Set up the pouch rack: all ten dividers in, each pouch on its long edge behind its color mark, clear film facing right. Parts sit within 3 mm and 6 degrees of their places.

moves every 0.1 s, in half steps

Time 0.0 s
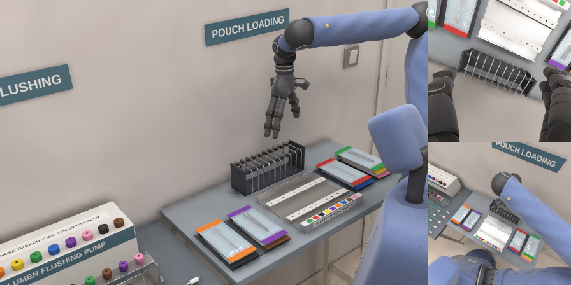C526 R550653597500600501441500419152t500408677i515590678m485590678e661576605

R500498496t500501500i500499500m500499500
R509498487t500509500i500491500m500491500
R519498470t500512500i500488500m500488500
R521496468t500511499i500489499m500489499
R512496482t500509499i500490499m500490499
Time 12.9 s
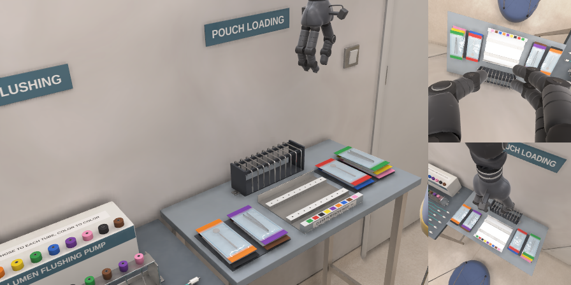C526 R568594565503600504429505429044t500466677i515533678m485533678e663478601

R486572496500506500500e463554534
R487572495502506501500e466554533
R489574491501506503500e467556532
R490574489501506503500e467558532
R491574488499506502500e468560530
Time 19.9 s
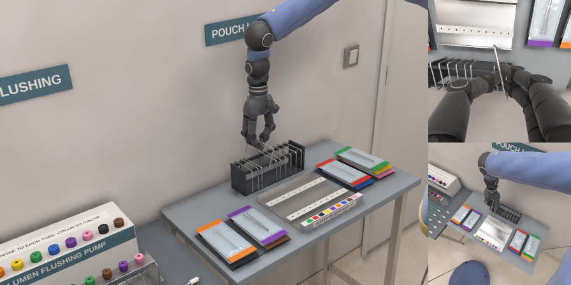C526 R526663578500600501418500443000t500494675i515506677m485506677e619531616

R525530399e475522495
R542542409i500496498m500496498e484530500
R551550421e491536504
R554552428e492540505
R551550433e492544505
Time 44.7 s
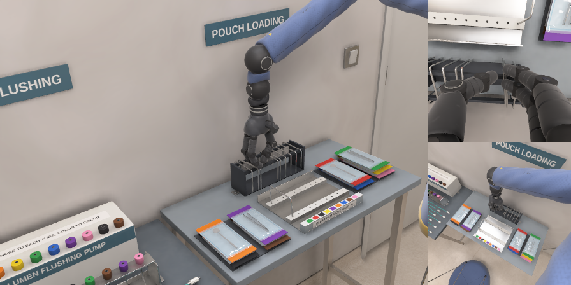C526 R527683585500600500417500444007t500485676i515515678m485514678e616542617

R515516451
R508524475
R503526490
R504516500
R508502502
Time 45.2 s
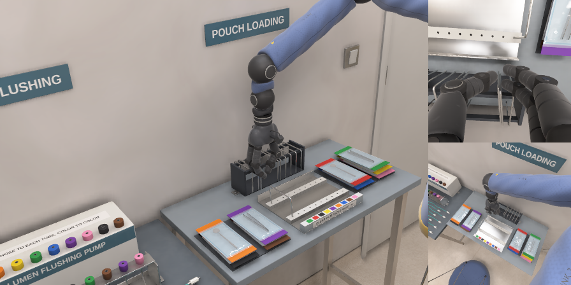C526 R529688579500600500417500444007t500485676i515515678m485514678e615546617

R511496504
R511496504
R510498506
R508498507
R507498509
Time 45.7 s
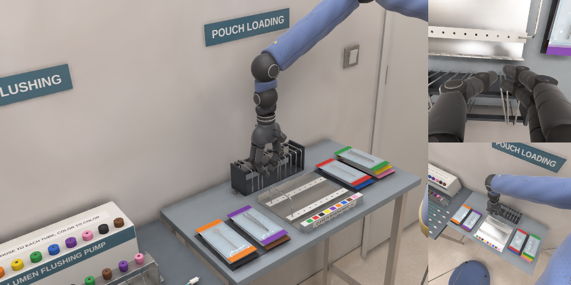C526 R532688581500600500417500444007t500485676i515515678m485514678e618547618

R506496510e508494502
R507496511e510494503
R507496511
R508498510
R508496507
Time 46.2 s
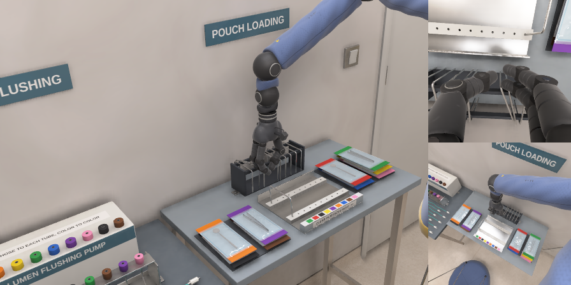C526 R534688585500600500417500444007t500485676i515515678m485514678e620545619

R504482500
R498470499
R481468512
R464472530
R452482541e474494489
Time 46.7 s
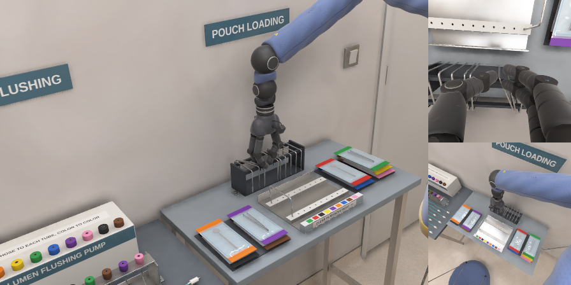C526 R531683589500600500417500444007t500485676i515515678m485514678e620543619

R451492543
R463496531
R477496519
R489494507
R497496501
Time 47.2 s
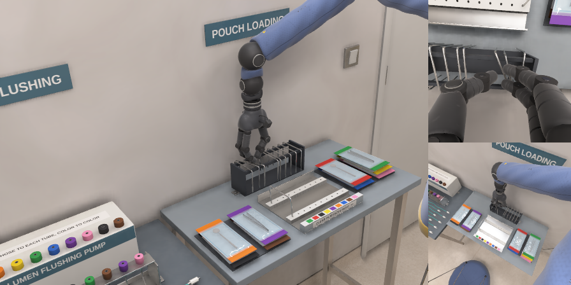C526 R522682597500600500417500444007t500485676i515515678m485514678e616542617

hold
hold
R499500497500488500500
R498502499500474500500
R498502499500468500500
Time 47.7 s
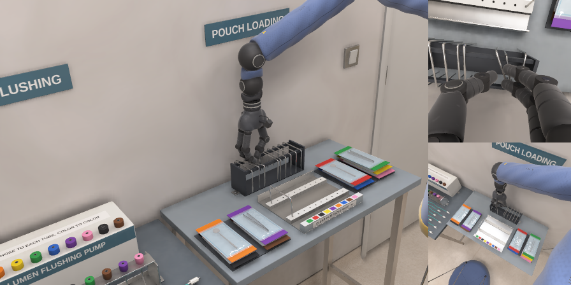C526 R522682597500600500423500436007t500485676i515515678m485514678e615542617

R500500500500468500500e490490494
R500500500502468501500
R498500499502470501500
R499504497500482500500
R500506500
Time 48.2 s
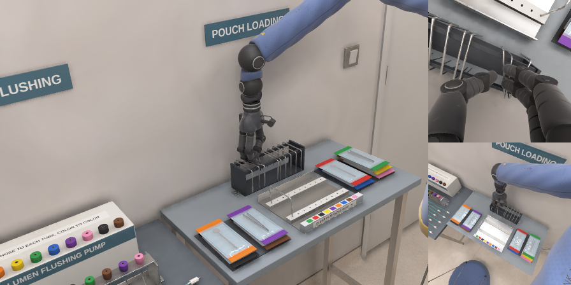C526 R522683597500600500441500419007t500485676i515515678m485514678e613540615

R504504500
R506504501500504500500
R508506502500512500500m500502501
R510508503501518498500
R511510504501524498500
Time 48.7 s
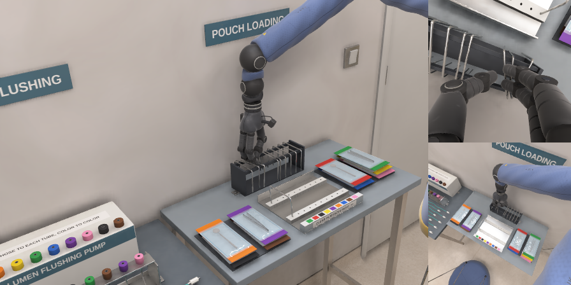C526 R523684598499600500436499423007t500485676i515515678m485513677e615541616

R511512504501528498500
R514514508501530498500m500504502
R515516506501528498500i500498500e504520505
R514516504501524498500i500498501m500505503e502518504
R512514503501518498500m500506503e502518504
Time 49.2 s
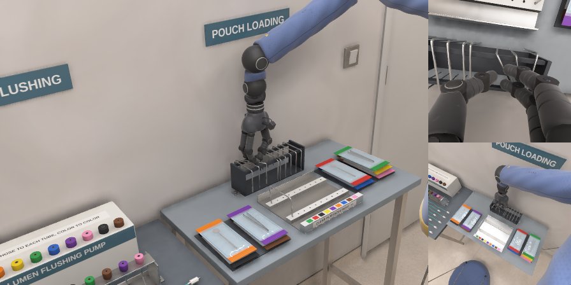C526 R525686600500600500420499440007t500485676i515517678m485512677e618544618

Rm500507503e503512502
R506508501i500493499m500508503
R504506500501502498500i500491498
Ri500489497m500509503
Ri500488496m500510503
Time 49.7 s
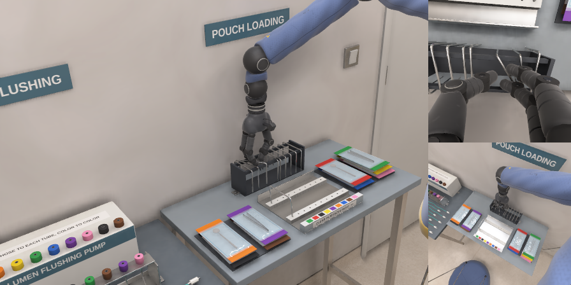C526 R526687600499600499418499443009t500485676i515521680m485511677e619545618

R503504499i500487496
R502498497503496499500i500486495m500511503
R500492496503492499500i500485494
R497484493501484498500i500484494m500512503
R495478492501478498500i500484494
R496476491501472498500i500485494m500511503
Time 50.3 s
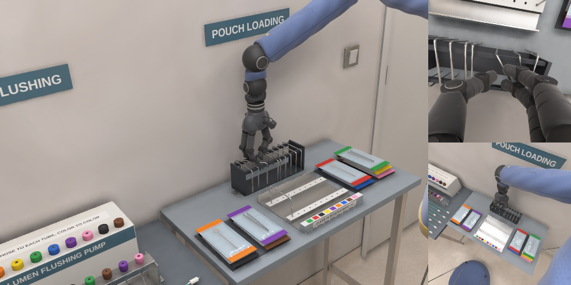C526 R525684600500600500424500435007t500485676i515514678m485514678e618543618

R499478490500468500500
R500484493500468500500i500501500m500501500
R500490496500472500500i500509503m500493498
R499494497500484500500i500510505m500492498e499508502
Ri500507503
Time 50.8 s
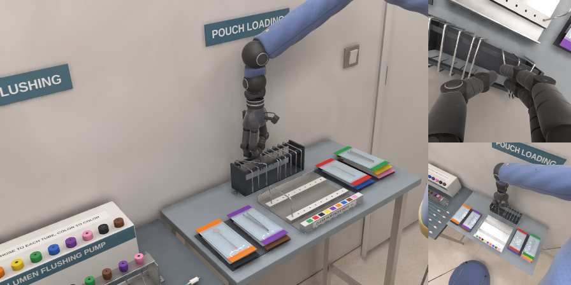C526 R525681599500600500442500419007t500485676i515511677m485518679e618540617

R501498498
hold
hold
hold
hold
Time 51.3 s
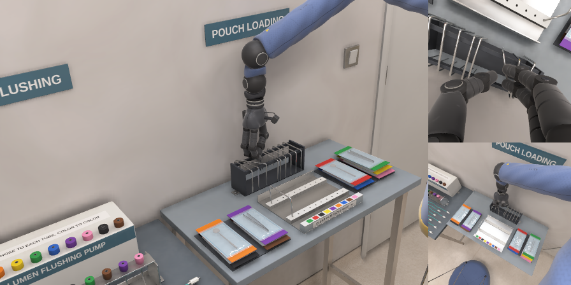C526 R525681599500600500442500419007t500485676i515514678m485515678e618540617

hold
hold
hold
hold
hold
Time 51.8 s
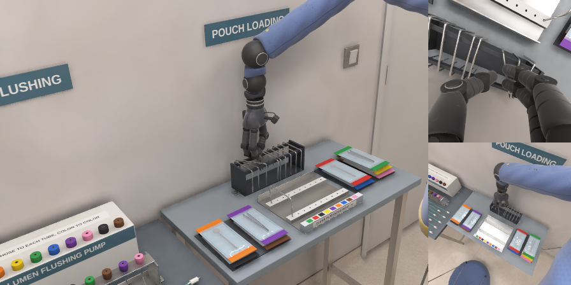C526 R525681599500600500442500419007t500485676i515514678m485515678e618540617

hold
R500498496499490495500
R500500493494482490500
R496502491493478489500e471516490
R499504490494478490500e474534494
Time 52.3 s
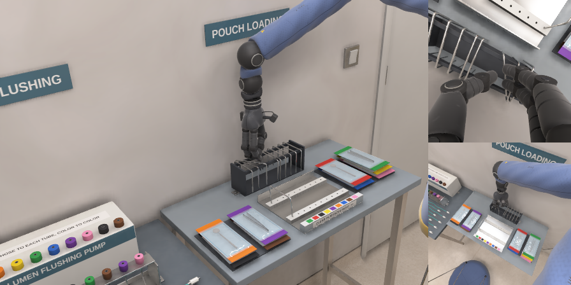C526 R525682598505600497450500413007t500485676i515514678m485515678e614541616

R501504491495478488500e473526491
R499502490494478490500
R498508492497486493500
R499508497499496497500
R504510500502512501500
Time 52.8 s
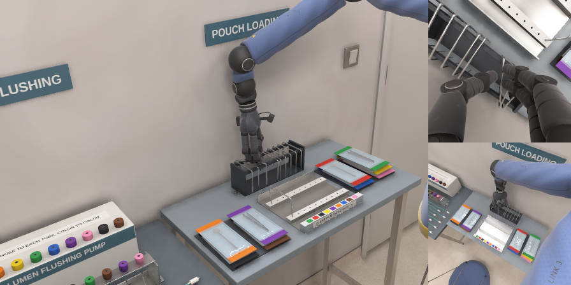C526 R525684597513599495463500407007t500485676i515514678m485515678e608545614

R504504505503524506500
R504502505504530509500
R503502506507532509500
R502504504507534509500
R502506504507538509500e529518515
